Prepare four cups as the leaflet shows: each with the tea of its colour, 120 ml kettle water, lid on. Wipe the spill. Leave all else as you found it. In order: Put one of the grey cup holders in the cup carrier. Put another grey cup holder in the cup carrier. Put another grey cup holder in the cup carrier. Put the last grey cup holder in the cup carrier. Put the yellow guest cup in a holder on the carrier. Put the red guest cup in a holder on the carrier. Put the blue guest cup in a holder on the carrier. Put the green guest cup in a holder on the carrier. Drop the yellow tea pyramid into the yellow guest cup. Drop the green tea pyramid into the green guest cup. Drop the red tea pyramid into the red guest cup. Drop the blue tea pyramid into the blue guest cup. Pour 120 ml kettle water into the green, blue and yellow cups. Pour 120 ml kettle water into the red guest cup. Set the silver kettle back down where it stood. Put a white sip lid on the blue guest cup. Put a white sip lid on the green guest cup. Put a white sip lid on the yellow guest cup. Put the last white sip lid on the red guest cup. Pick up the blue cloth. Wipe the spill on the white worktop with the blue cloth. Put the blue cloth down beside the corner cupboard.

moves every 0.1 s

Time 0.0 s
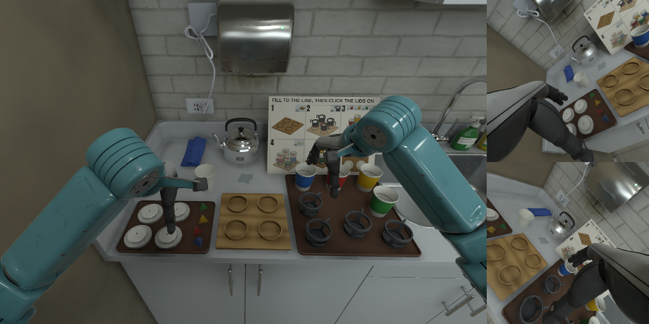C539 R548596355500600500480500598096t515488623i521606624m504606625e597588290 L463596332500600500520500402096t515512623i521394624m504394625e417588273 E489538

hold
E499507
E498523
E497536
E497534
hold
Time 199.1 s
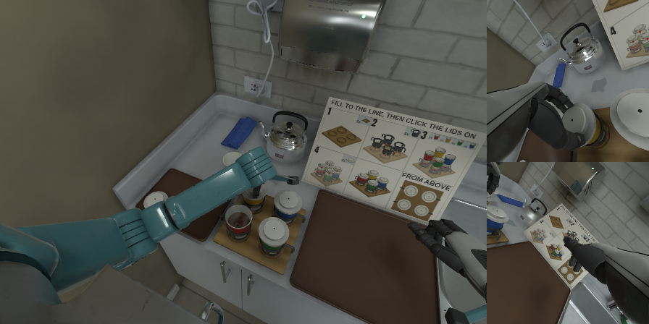C547 R594620293506597525521474594000t565595580i523580605m504584611e629563200 L509640355500600500509500400052t514488624i524422625m506422625e447604296 E525547

L500500500t500501500i500497500m500497500
Lt500502500i500497500m500497500
Li500497500m500497500
hold
L500499499t501502500i500497500m500497500
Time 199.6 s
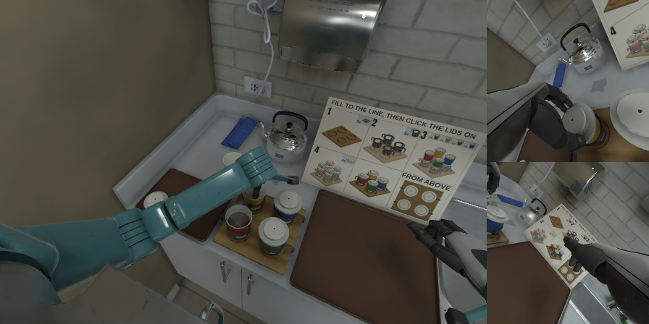C547 R594620293506597525521474594000t565595580i523580605m504584611e629563200 L509640355500600500509500400058t514490624i524417625m507418625e447604296 E525547

L500497499m500497500
L500496500i499498500e498498504
hold
hold
hold
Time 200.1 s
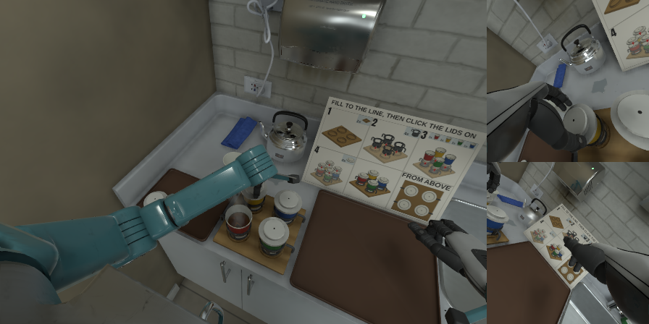C547 R594619293506597525521474594000t565595580i523580605m504584611e629563200 L509639355500600500509500400062t515492624i524415625m507415625e447604297 E525547

hold
hold
hold
hold
L491493500500498500500
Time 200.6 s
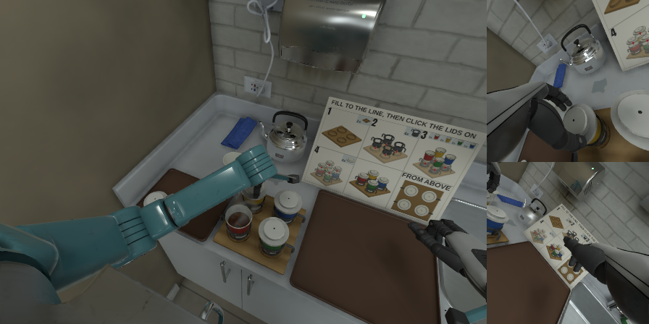C547 R594619293506597525521474594000t565595580i523580605m504584611e629563200 L509639355500600500509500400062t515492624i523415625m507415625e447604297 E525547

L480487501500496500500
L464490501500494500500
L451499502500491500500
L443508502500489500500
L441512503500489500500t500503500i500497500m500497500
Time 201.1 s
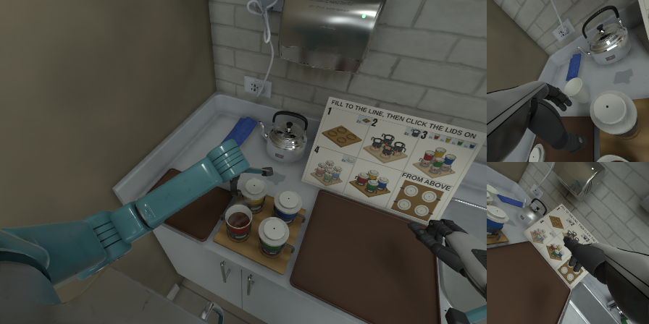C547 R594619293506597525521474594000t565595580i523580605m504584611e629563200 L489637356500600500522500402062t515492624i523415625m507415625e433604293 E525547

L440514503500489500500t500505500i500495500m500495500e459495486
L440515503500489501500e460492486
L440515502500489501500
L440515502500489500500
L441515502500489500500
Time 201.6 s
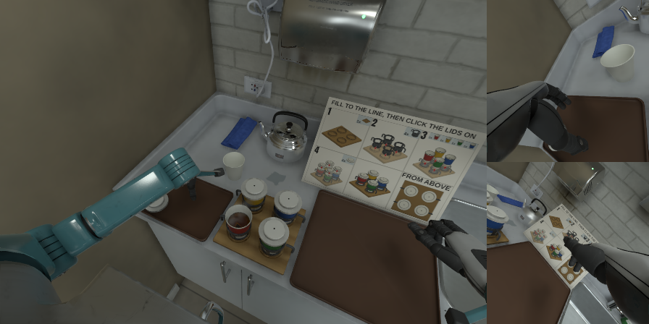C547 R594620293506597525521474594000t565595580i523580605m504584611e629563200 L457644357500600500541500409071t515496624i523410625m507410625e413601285 E525547

L443515503500489500500
L448516503500490500500
L453516502500491501500e482491490
L464516501500493501500e488493493
L476515501500495500500e494497495
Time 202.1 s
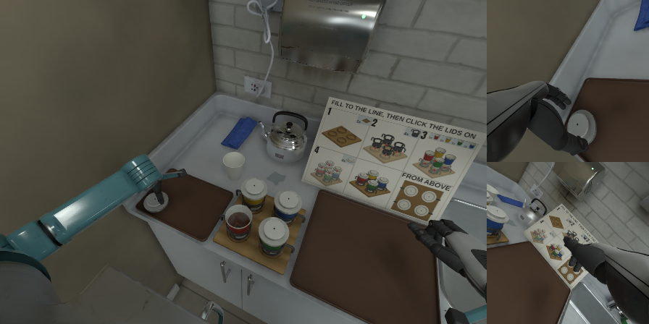C547 R594620293506597525521474594000t565595580i523580605m504584611e629563200 L431653358500600500556500417072t515496624i523410625m507410625e402597278 E525547

L489510501
L496504500
hold
hold
hold
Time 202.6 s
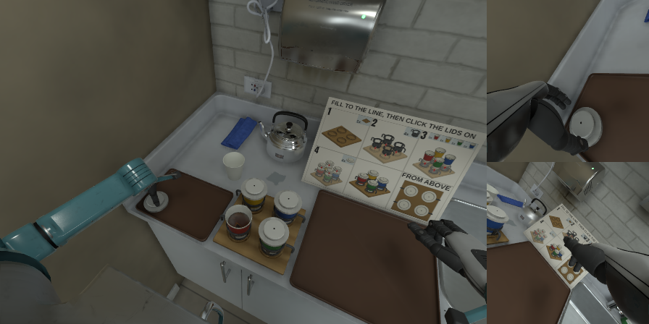C547 R594620293506597525521474594000t565595580i523580605m504584611e629563200 L428655358500600500557500418072t515496624i523410625m507410625e401596277 E525547

L500506501
L500511501
L500514501
L500515501t500497500i500502500m500503500
L500515500t500491500i500508500m500508500
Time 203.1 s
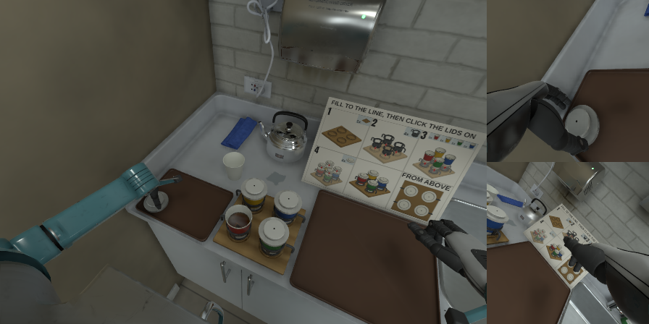C547 R594620293506597525521474594000t565595580i523580605m504584611e629563200 L428660359500600500557500418072t515496624i523410625m507410625e403598277 E525547

L500513500t500488500i500512500m500512500
L500507500t500489500i500512500m500512500
Lt500499500i500501500m500501500
Lt500496500i500499500m500500499
Lt500492499i500501499m500501499
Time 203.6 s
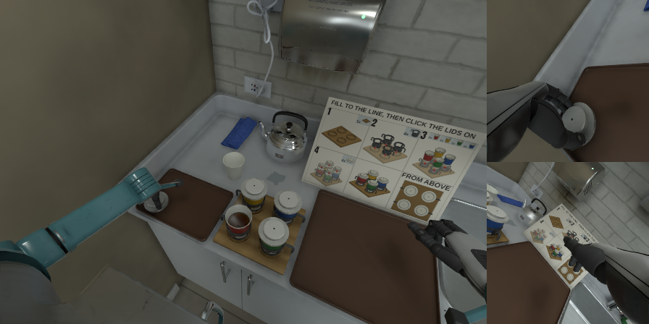C547 R594620293506597525521474594000t565595580i523580605m504584611e629563201 L428664359500600500557500418053t515487625i524419626m507420625e405599277 E525547

Lt501491499m500503499
Lt501489499i500506500m500506500
hold
Li499506500m500506499
Lt500489499
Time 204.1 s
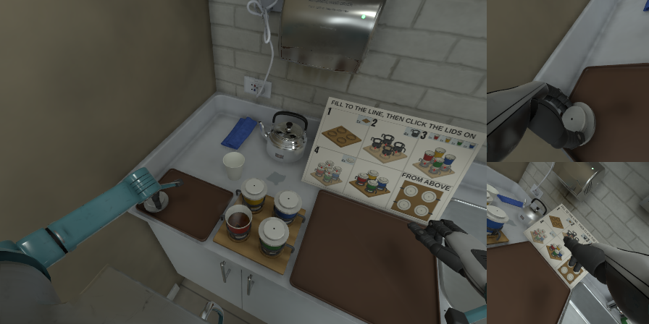C547 R594620293506597525521474594000t565595580i523580605m504584611e629563200 L428664359500600500557500418050t515486624i524421626m507421625e405599277 E525547

L502495499
L506484498500501500500
L515473495500504500500
L527468489500508500500
L539469484500512500500e497497503
